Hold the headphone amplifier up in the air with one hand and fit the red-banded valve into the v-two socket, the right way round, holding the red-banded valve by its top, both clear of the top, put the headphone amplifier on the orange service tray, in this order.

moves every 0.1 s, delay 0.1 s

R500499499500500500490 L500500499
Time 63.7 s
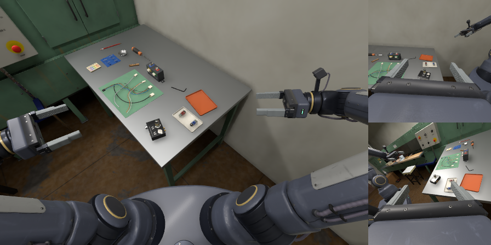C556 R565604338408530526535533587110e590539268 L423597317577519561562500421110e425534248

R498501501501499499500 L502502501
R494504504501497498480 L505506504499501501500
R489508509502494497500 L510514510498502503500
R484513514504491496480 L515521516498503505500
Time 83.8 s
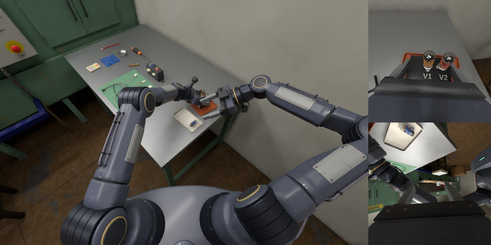C557 R522633354414550497504500400077e622590296 L534679413568563539550500414100e467596332

hold
hold
hold
L499499498
L497498497
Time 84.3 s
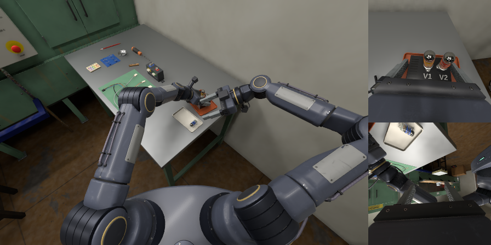C557 R522633354414550497504500400077e622590296 L534679413568563539550500414110e467596332

L493494495
L489489493
L486484491
L483479490
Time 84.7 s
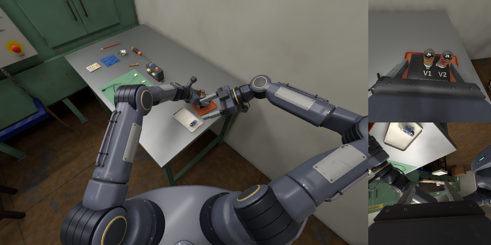C557 R522633354414550497504500400077e622590296 L531677411568563539550500414110e464593331

L481474488
L480469487
L479466487
L478465487
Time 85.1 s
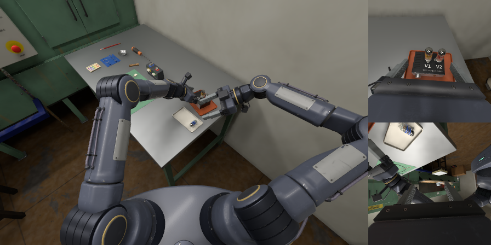C557 R522633354414550497504500400077e622591296 L524667407568562539550500414110e457581328

L480469488500500500500
L486477491
L491486494
L496493497
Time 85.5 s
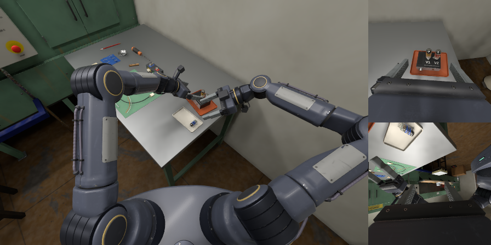C557 R522633354414550497504500400077e622591296 L516654402567562540551500414110e451569323

L498498498
hold
hold
hold
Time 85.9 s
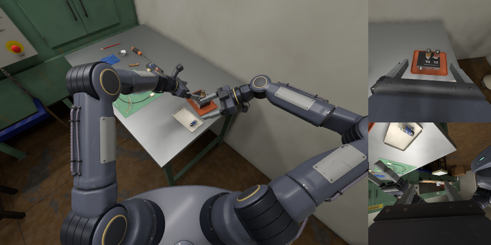C557 R522633354414550497504500400077e622591296 L515653402567562539550500414110e450568322

hold
hold
hold
hold
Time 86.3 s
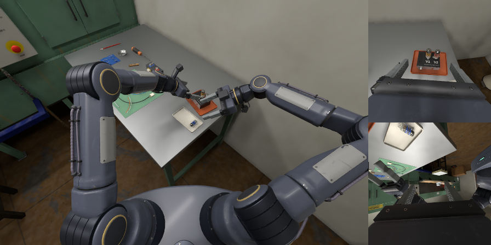C557 R522633354414550497504500400077e622591296 L515653402567562539550500414110e450568322

hold
hold
hold
hold
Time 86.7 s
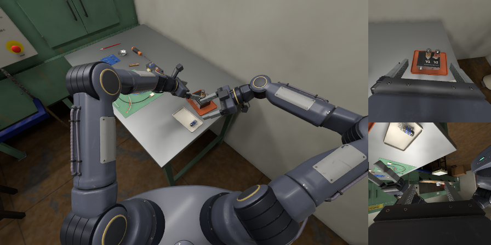C557 R522633354414550497504500400077e622591296 L515653402567562539550500414110e450568322

done
